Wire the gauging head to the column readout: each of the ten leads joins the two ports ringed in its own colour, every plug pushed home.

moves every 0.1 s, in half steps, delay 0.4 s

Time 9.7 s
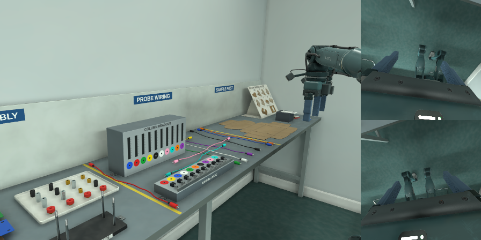C513 R662553535500600501565500576110e731510561 L618547469500600500565500576110e617505394

hold
B502501501
B508504503
B517509507
B527514511
B535519514
B542522517
B549526519
B554528521
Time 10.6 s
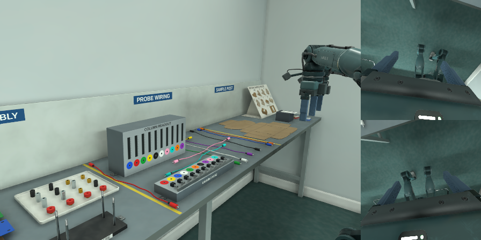C513 R654553536499600501563500577110e722510563 L611546468500600500564500577110e611505394

B558531523
B560533525
B562534525
B562534525
B562533525
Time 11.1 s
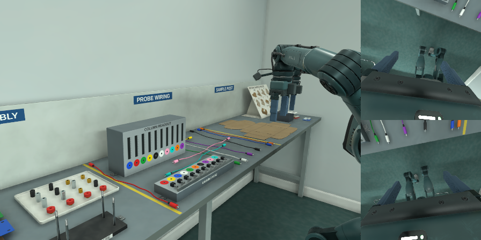C513 R619553537499600501558500582110e685510569 L581547466500600500559500581110e587505392

B560532525
B557530523
B552528521
B546525519
B540521516
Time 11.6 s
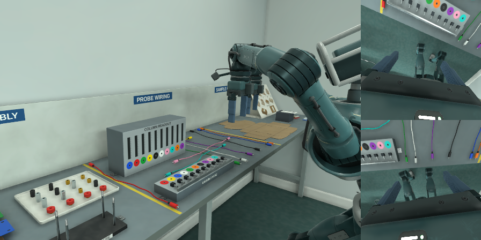C513 R575553534500600501550500587110e638510572 L544547461500600500551500586110e556505387

B533517513
B525513510
B515508507
B506503503
hold
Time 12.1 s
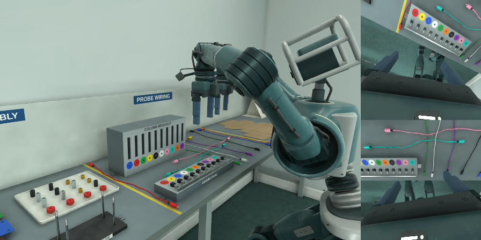C513 R544553530500600501544500590110e605510572 L518547454500600500545500589110e535505382

hold
hold
hold
hold
R500496500498522501460
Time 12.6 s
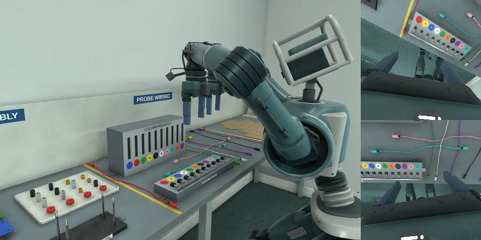C513 R539553529499600501543500590110e599510572 L514547453500600500544500590110e532505381

R499494498495544504460
R499490498493564504460
R498488499490576503460e520484497
R498486499488584501460e524480496
R498486499488586501460e524482496
R499486498487584499460e522484498
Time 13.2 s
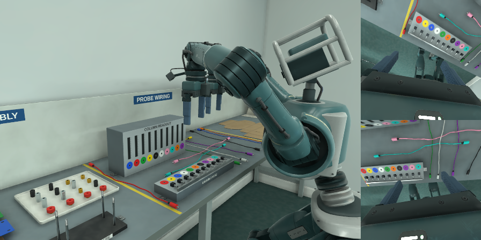C513 R538552529498600498561503579092e601509572 L514547453500600500544500590110e531505381

R499486496485584498461e522484496
R497486497485584498500e522484496
R498488499484584496500e521486494
R498488499484582494500e521486494
R497488497481582493500e521486492
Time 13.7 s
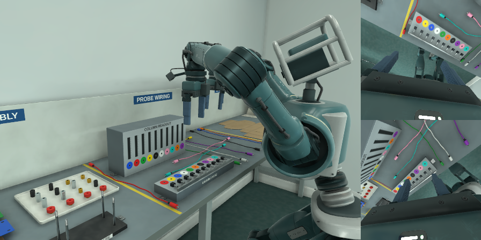C513 R538548528493599491598509517047e606505571 L514546453500600500544500590110e531505381

R492496492481582493500e516486491
R486506487481584491500e509486489
R475524478480584489500e494486485
R465540470478582487500e482488480
R457552464478580487500e472490474
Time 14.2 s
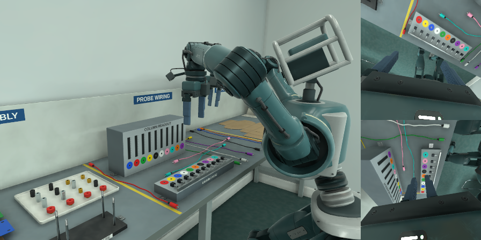C513 R537545527487598483583501445021e612501569 L514547453500600500544500590110e531505381

R455556463477580485500e464500481
R455558463475582484500e457506487
R455558463475580484500
R455556463474578482500
R454556461474580480500
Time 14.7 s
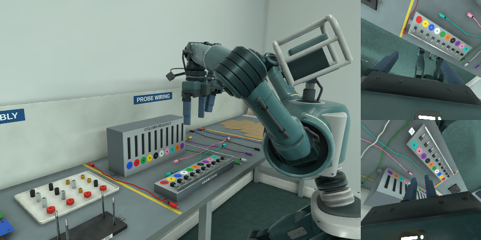C513 R529554520482595476524481405021e606498564 L514547453500600500544500590110e531505381

R452558461472580481500e452514476
R452556461472578481500e451518478
R455556463469576477500e450516470
R455556463469576477500e450512462
R453558463468576475500
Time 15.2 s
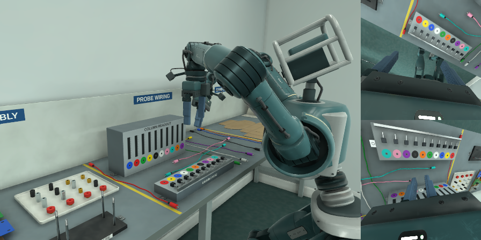C513 R517569510477592469453461421021e594500557 L514547453500600500544500590110e531505381

R453556463468574475500
R455556463468574473500
R455556463467572472500
R455556463467570470500
R457552464467566472500
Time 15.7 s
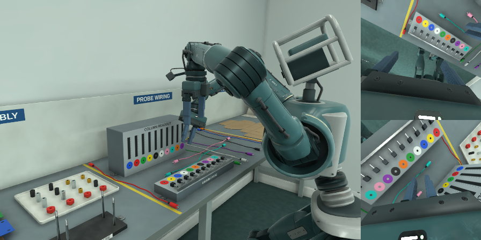C513 R505584500472588461409462482021e581505548 L514547453500600500544500590110e531505381

R465542470473556476500
R473530478479540483500
R487516489490522492500
hold
R500500500
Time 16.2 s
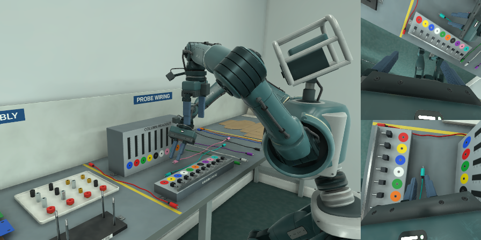C513 R493599490467583455412491548021e569514539 L514547453500600500544500590110e531505381

hold
hold
hold
hold
hold
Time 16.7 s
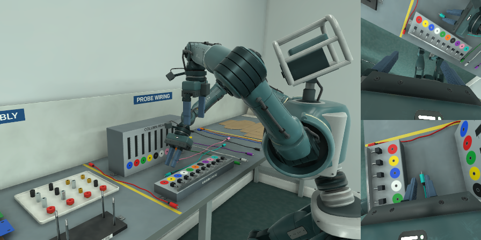C513 R491602488466582454420500560021e567515537 L514547453500600500544500590110e531505381

R499518498
R499536496
R499546496499498498500
R499542496
R499526498
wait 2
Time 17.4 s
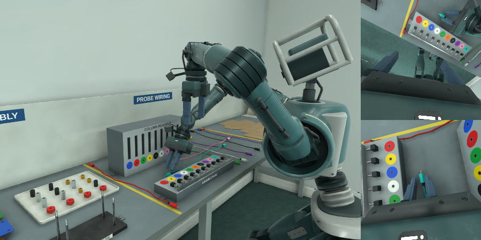C513 R490608487466582454419500559021e565519537 L514547453500600500544500590110e531505381

R502500499500500500479
hold
R500500500
hold
hold
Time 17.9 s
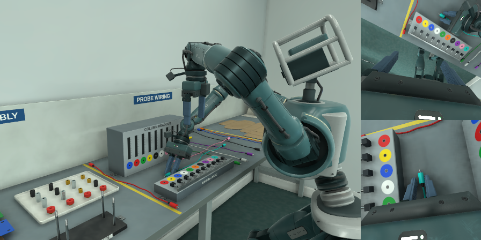C513 R490611487467582454419500559016e564521537 L514547453500600500544500590110e531505381

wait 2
Re501512520
R501500498e501522535
R502500499498500501500e502526537
R499500498e500526531
R499500498e501530533
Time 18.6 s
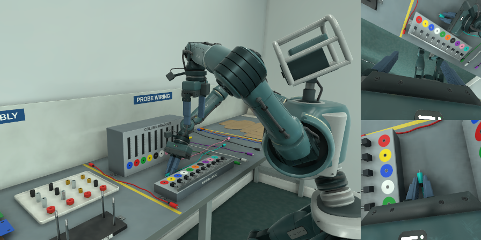C513 R490611487467582454419500559012e564522539 L514547453500600500544500590110e531505381

Re501532533
Re503534532
R501500498e502538531
R501500498500498500500e502542529
Re504546530
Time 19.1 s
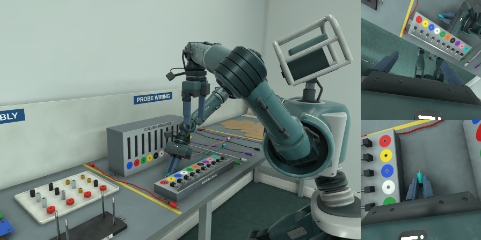C513 R490611487466582453419500559013e564529548 L514547453500600500544500590110e531505381

Re504554530
R500498500e503558526
R499498498e504564524
Re505566519
R500496500e504562515
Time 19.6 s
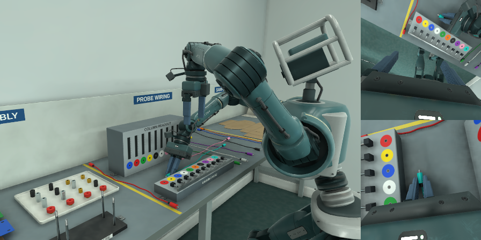C513 R490611487466582454419500559012e565541555 L514547453500600500544500590110e531505381

R500468500502498501500e504522507
R501436504510494506500
R512420515532484512500
R531430529557474518500
R556456547571466518500
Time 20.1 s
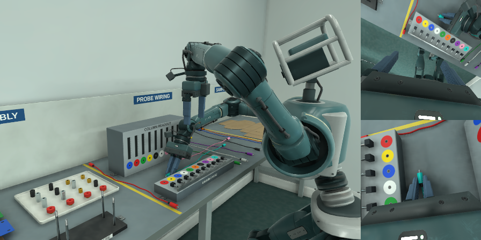C513 R490610487466582454419500559012e566554560 L514547453500600500544500590110e531505381

R579482563577464516500
R590496573578462512500
R593496574581462507500
R593494574581462499500e526426481
R593492574581464494500e523426471
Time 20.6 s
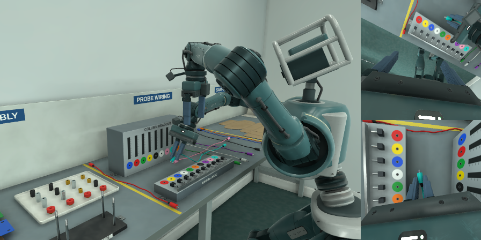C513 R499594495462591483412469535012e570533560 L514547453500600500544500590110e531505381

R595490574582466490500e519434462
R593488568581468486500e509442450
R587480547580472480500
R576476521571478481500
R552500502552486484500
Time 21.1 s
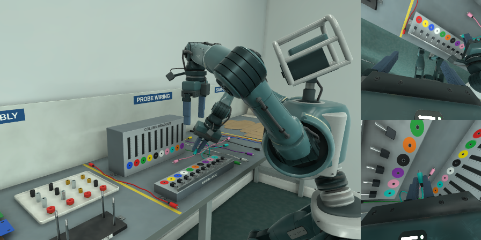C513 R522592513455583534411461477013e577514555 L514547453500600500544500590110e531505381

R528526497528494490500
R512528497
hold
hold
hold
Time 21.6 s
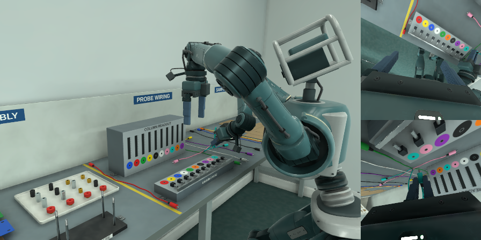C513 R540589520455559567416497446013e573508538 L514547453500600500544500590110e531505381

hold
hold
hold
hold
hold
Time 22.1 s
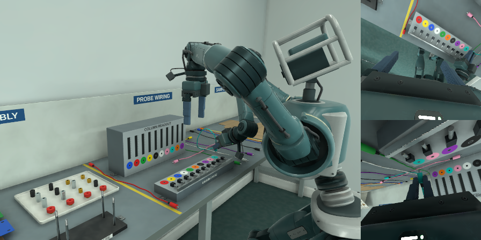C513 R541592520455558568416499446013e572509537 L514547453500600500544500590110e531505381

hold
R496518499504500499500
R491534498506500500500
R494536500
R498530501
R502526499
R500534500
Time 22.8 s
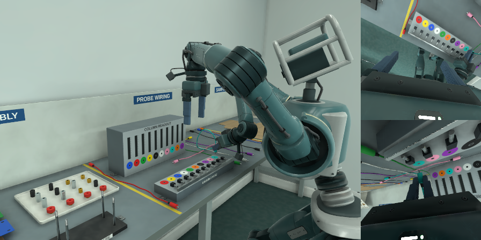C513 R540595520456556570416500446013e569511534 L514547453500600500544500590110e531505381

hold
R499520502
hold
hold
R499522502e499504502
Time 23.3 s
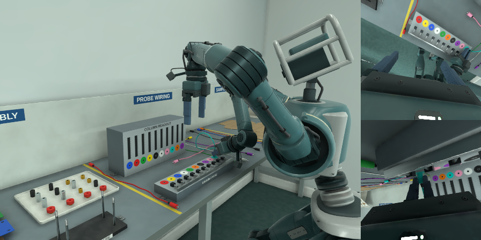C513 R540600520455553571416500446013e566515531 L514547453500600500544500590110e531505381

R499526502
hold
hold
hold
R500514500
R500504500492500494515
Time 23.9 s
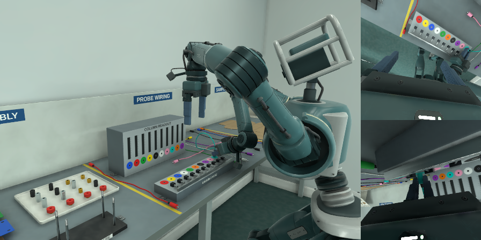C513 R540600520454552572416500446013e566515530 L514547453500600500544500590110e531505381

R502502499
hold
hold
R501496496
R511476480
R520450466
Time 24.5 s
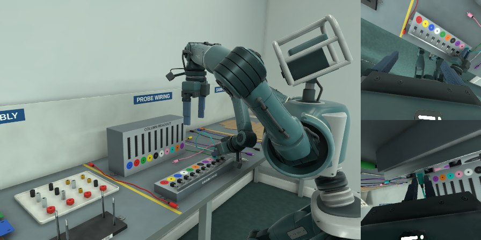C513 R540600520455555570416500446027e566514532 L514547453500600500544500590110e531505381

R520424466
R513404478e550440509
R506386490e577418510
R501382496e583424517
R499398498e566450523
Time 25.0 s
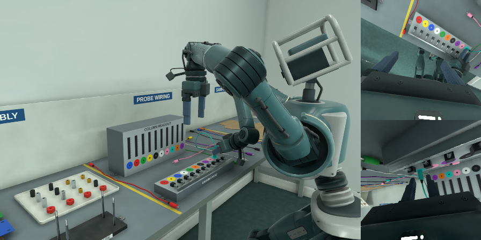C513 R543593515455556570416500446028e570509531 L514546453500600500544500590110e531505381

R500424500e546472523
R498460501e524486512
R498486501
hold
hold
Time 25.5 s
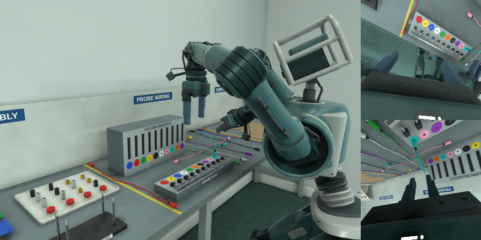C513 R545566513456556570416500446028e587494536 L514547453500600500544500590110e531505381

hold
hold
B498499505
B495495518
B492490537
B489486553
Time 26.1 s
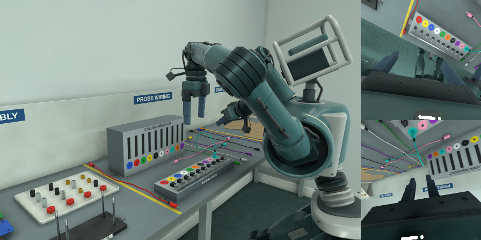C513 R545562513456556570416500446028e588493536 L514547453500600500544500590110e531505381

B487484561
B487484560
B488487552
B492491537
B496496518
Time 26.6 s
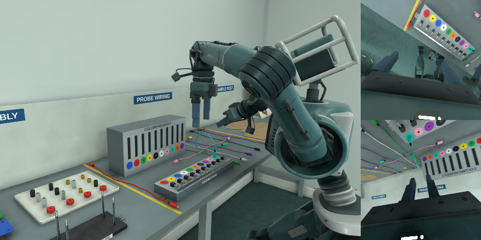C513 R544562505446556563424501435028e584493534 L522547442500600500531500595110e549505373

hold
hold
hold
hold
R486490508509486487497
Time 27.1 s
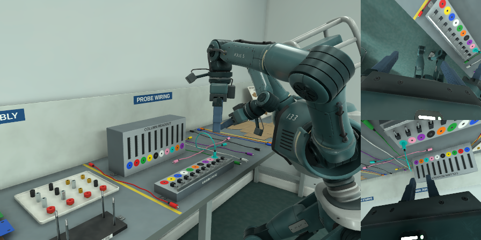C513 R544562499440556557432500427028e581493532 L530547433500600500520500598110e565505368

R471480516517470472497
R457472524524454460500
R449468526530444457500
R446464529534438456500
R446462529534436458500
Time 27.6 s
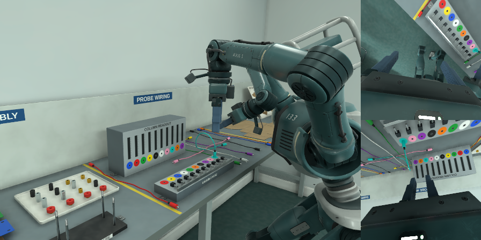C513 R542560500440558554440511421025e581494537 L529547433500600500520500598110e564505368

R446462529535434460500e517518562
R446462529535432461500e517518554
R446462529536430465500e515520548
R446462529535428470500
R446462529534428472500
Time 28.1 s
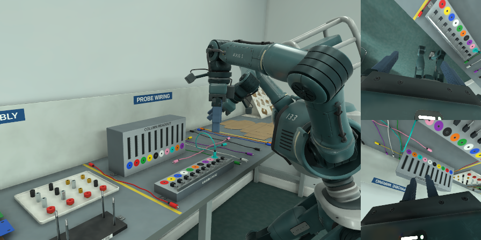C513 R528551508439568540498549413025e584499556 L529547433500600500520500598110e565505368

R445462527534426474500
R443460528535424478500
R444460530537424482500
R446460529535424484500e497514513
R448464529534424487500
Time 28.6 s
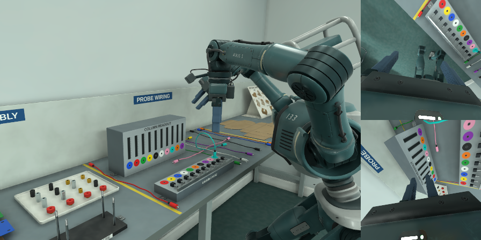C513 R514541516439576524559563450025e586505567 L529547433500600500520500598110e565505368

R453480525535424491500
R460504519534422495500
R474546511534422497500
R488586503535422499500
R497610497534422503500e503558543
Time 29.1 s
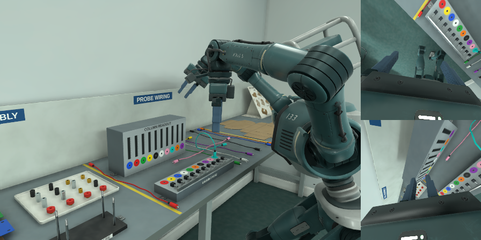C513 R500532524440580507579558520025e584510571 L529547433500600500520500598110e565505368

R501618496531422506500e508560544
R503622495531422508500e507562540
R503622495532424510500e505564534
R502622493531424514500e506564529
R502620493529424517500e507566527
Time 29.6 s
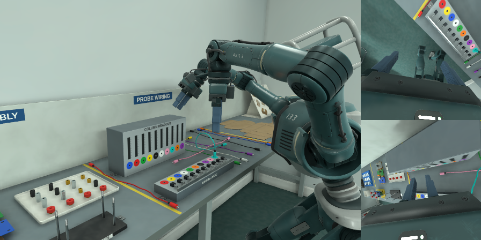C513 R496554525441580489542542581025e583524580 L529547433500600500520500598110e565505368

R503620495529424521500e506564521
R503614495527430524500e507556517
R503594495522442521500
R501566498517458516500
R500534500509478510500
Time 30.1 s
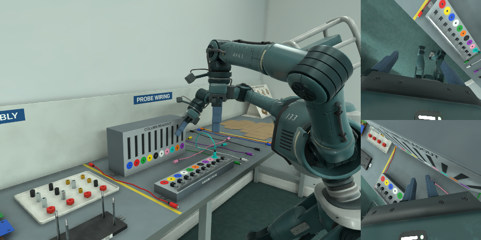C513 R497586523444578472475516595025e584541587 L529547433500600500520500598110e565505368

R500512500
hold
hold
hold
hold
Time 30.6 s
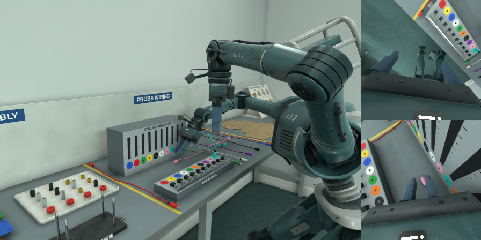C513 R497601523445575464445500584025e585548589 L529547433500600500520500598110e565505368

hold
R499522504
R498544507502500499500
R498552507501502498500
R499542504
R501524502
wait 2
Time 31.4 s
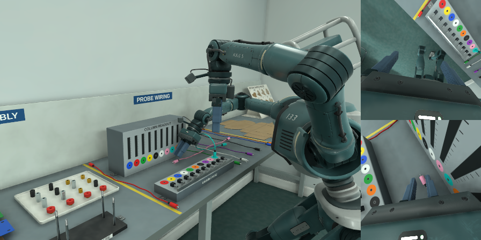C513 R497607524445576465445500584025e584551589 L529547433500600500520500598110e565505368

R499500498500500500476
hold
R500500500
hold
hold
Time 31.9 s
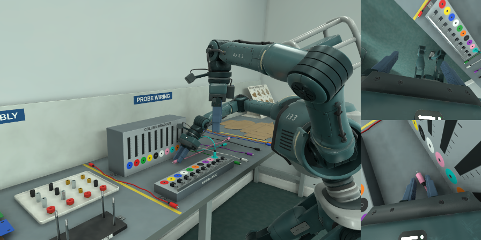C513 R497611524446576465446500584025e584552588 L529547433500600500520500598110e565505368

hold
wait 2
R500470500500502500500
R499436498501506498500
R501406496502520493500e495446491
R502396491503534487500
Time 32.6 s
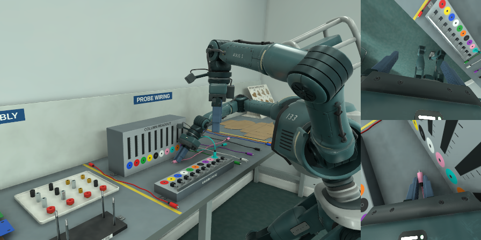C513 R497611524446576465446500584013e584552589 L529547433500600500520500598110e565505368

R501384489504546484500
R499380490505552486500
R499378490506556490500
R499384490504558493500e476416442
R500420494506566498500
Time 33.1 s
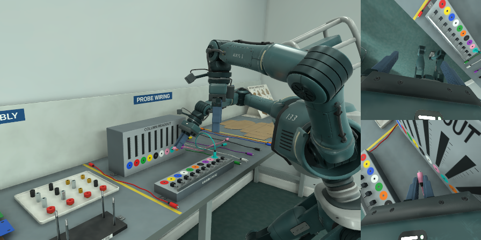C513 R497588522445581479466502594013e582539585 L529547433500600500520500598110e565505368

R501468498507572502500
R501540502506566507500
R500594506505556509500
R502622508505548511500
R502614506504540514500
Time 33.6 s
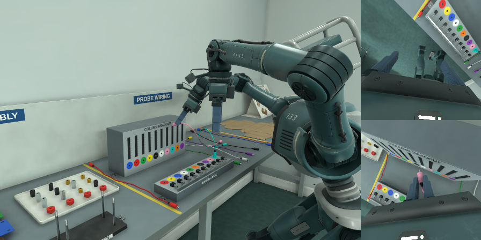C513 R497564520446583513522499597013e575521570 L529547433500600500520500598110e565505368

R500596506503530512500
R498580507502522508500
R495564505
R495554505501504502500
R497532503
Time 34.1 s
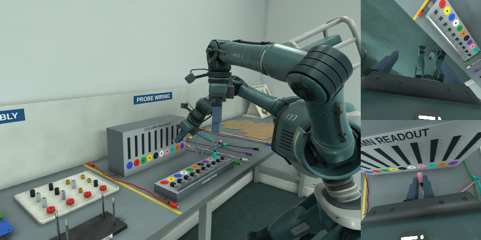C513 R497590522448577538559499581013e565528562 L529547433500600500520500598110e565505368

hold
R500500500
hold
hold
hold
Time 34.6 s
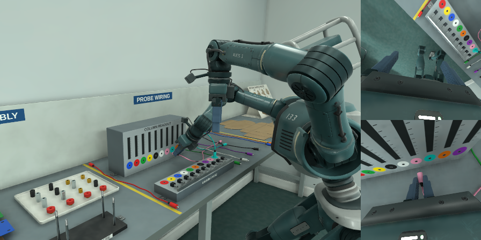C513 R496601523449575542563500578013e561534560 L529547433500600500520500598110e565505368

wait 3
R484498509499502498500
R469496517
R470498519e499498496
R477500515
R481498513
R481500515
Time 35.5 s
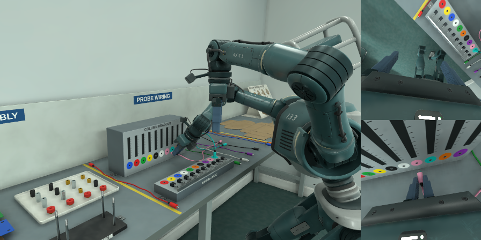C513 R493601525450576542564500577013e561534560 L529547433500600500520500598110e565505368

R478500518
R475500521501502504500
R477500521
hold
hold
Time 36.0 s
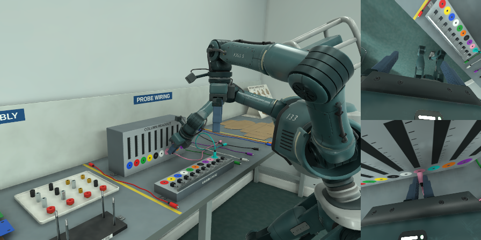C513 R490601527451577541564499577013e561534560 L530546433500600500520500598110e565505368

R478498518
R477498521
hold
R478498518
hold
hold
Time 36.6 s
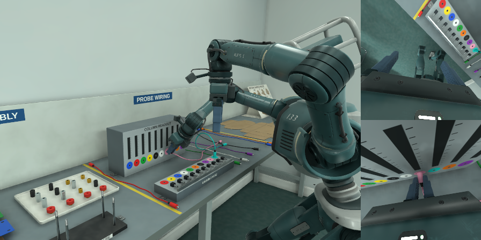C513 R489601528452578541564499577013e561535560 L530546433500600500520500598110e565505368

R476498519
R475498521
R475498521
hold
hold
R488498509
